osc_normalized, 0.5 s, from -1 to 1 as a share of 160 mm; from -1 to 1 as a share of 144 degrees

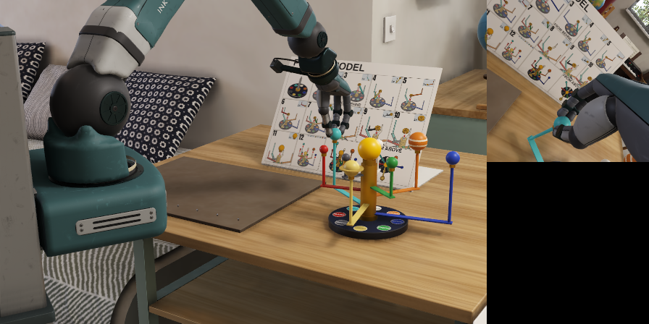R 637 266 989, 0 0 -100, 92 40 0, 14, tips 15 32 124, 23 59 125, 7 64 125. Base. Camera -169 -1032 1372, 40 87 -29, 91 -42 -3

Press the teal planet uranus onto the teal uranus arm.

[0.000, 0.004, 0.007, 0.000, 0.000, 0.000, 0.17, -0.010, -0.262, 0.055, 0.016, 0.183, 0.022, 0.005, 0.188, 0.030, 0.000, 0.000, 0.000]
